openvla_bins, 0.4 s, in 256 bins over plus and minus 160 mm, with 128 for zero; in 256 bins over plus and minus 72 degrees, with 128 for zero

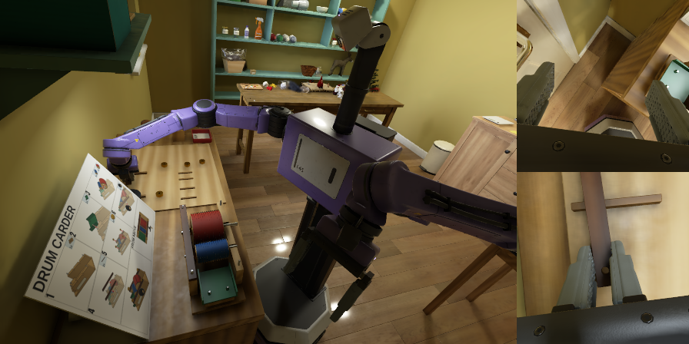R -512 21 990, -27 46 85, 92 -14 37, 19. L 95 201 437, -48 85 21, -66 -51 55, 94. Base. Camera 698, 13 -80 -58

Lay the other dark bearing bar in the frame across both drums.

146 81 97 128 128 127 30 128 128 128 128 128 128 255 128 128 128
